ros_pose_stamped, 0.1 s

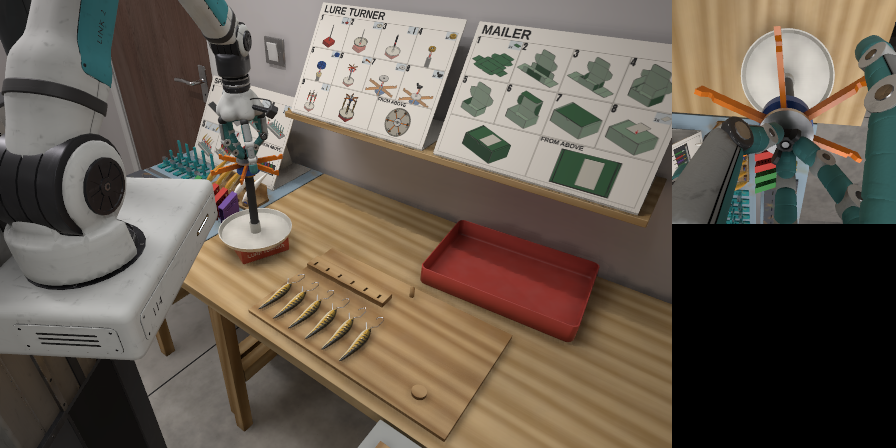R 135 534 1097, 1 2 -100, -100 -9 -1, 12, tips 0 -14 147, 89 -29 145, 11 10 147, -6 12 147, -90 -29 145. Base. Camera 420 -452 1561, -6 83 -56, 100 7 -1
pose: {position: {x: 0.1345, y: 0.5342, z: 1.0972}, orientation: {x: -0.739, y: 0.674, z: 0.004, w: 0.010}}
gripper: {position: 0.0120}
thumb: {thumb_x: 0.0000, thumb_y: -0.0141, thumb_z: 0.1468}
index: {index_x: 0.0893, index_y: -0.0293, index_z: 0.1448}
middle: {middle_x: 0.0114, middle_y: 0.0097, middle_z: 0.1465}
ring: {ring_x: -0.0058, ring_y: 0.0116, ring_z: 0.1471}
little: {little_x: -0.0899, little_y: -0.0294, little_z: 0.1446}
base: {forward: 0.0000, left: 0.0000, turn_left: 0.000}

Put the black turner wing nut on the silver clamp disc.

pose: {position: {x: 0.1349, y: 0.5344, z: 1.0964}, orientation: {x: -0.568, y: 0.823, z: 0.001, w: 0.011}}
gripper: {position: 0.0000}
thumb: {thumb_x: 0.0000, thumb_y: -0.0041, thumb_z: 0.1412}
index: {index_x: 0.0891, index_y: -0.0292, index_z: 0.1449}
middle: {middle_x: 0.0038, middle_y: 0.0052, middle_z: 0.1426}
ring: {ring_x: -0.0050, ring_y: 0.0015, ring_z: 0.1431}
little: {little_x: -0.0900, little_y: -0.0296, little_z: 0.1446}
base: {forward: 0.0002, left: 0.0001, turn_left: 0.000}
